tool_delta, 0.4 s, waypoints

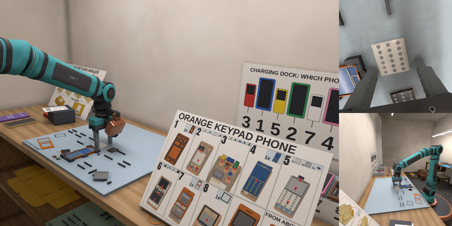R -258 468 1088, 0 100 0, 63 0 78, 58. Base. Camera 496, 1 28 96, 100 -5 0

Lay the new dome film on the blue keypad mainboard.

R498500485500500499500 B500500500
